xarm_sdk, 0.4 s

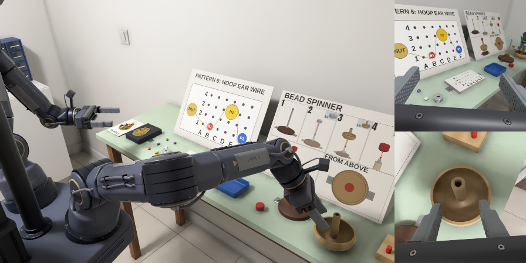R 309 -734 77, 16 -56 -81, -96 -26 0, 50. L 380 30 201, 50 -86 -7, -87 -50 2, 110. Camera -409 -814 696, 75 46 -46, 49 -87 -7
right.set_servo_cartesian([309.3, -733.7, 76.8, -179.8, -35.5, -74.9])
right.set_gripper_position(390)
left.set_servo_cartesian([379.8, 29.7, 201.0, 163.6, -85.7, -43.5])
left.set_gripper_position(850)

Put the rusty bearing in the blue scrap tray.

right.set_servo_cartesian([346.5, -633.0, 85.7, -179.9, -33.8, -59.0])
left.set_servo_cartesian([379.4, 30.1, 201.2, 163.8, -85.8, -43.7])
